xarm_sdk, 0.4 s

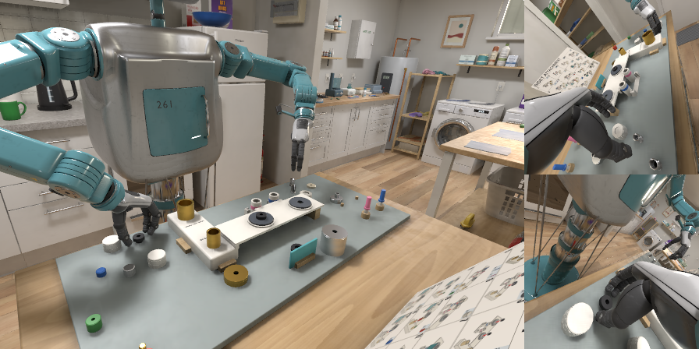R 313 -229 34, -1 3 -100, -26 97 3, 38, tips 15 20 125, 24 73 126, 7 73 126. L 384 257 122, 1 -1 -100, -64 77 -2, 66, tips 15 -6 125, 24 -87 126, 6 -87 126. Base. Camera 898 -439 436, -63 67 -39, 71 70 5
right.set_servo_cartesian([312.6, -229.1, 34.4, 178.3, -0.1, -165.0])
right.set_gripper_position(340)
right.move_thumb(15.5, 19.9, 124.6)
right.move_index(23.9, 73.3, 125.6)
right.move_middle(6.7, 73.3, 125.5)
left.set_servo_cartesian([383.8, 257.1, 122.4, -179.1, 0.3, -140.2])
left.set_gripper_position(581)
left.move_thumb(15.4, -6.5, 124.5)
left.move_index(23.6, -86.8, 125.8)
left.move_middle(6.5, -87.3, 125.6)
base.move(0.0, 0.0, 0.0)

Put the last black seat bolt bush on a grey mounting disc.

right.set_servo_cartesian([312.7, -229.3, 34.4, 178.4, -0.1, -165.0])
right.set_gripper_position(237)
right.move_thumb(15.5, 24.9, 124.6)
right.move_index(23.9, 66.3, 125.6)
right.move_middle(6.8, 67.3, 125.5)
left.set_gripper_position(583)
left.move_thumb(15.5, -6.2, 124.5)
left.move_index(23.6, -87.1, 125.8)
left.move_middle(6.4, -87.9, 125.6)
base.move(0.0, 0.1, 0.0)
